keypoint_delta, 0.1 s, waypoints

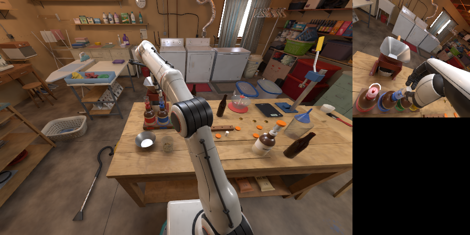R -114 399 747, 0 100 -1, 33 1 94, 15, tips 22 47 177, 34 84 178, 9 83 178, -15 58 86, -31 57 78. Base. Camera 747, 0 66 75, 100 0 0

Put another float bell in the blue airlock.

R501503499503501514494501488t500505499i500498499m500498499r501501501l501500500 B500500500
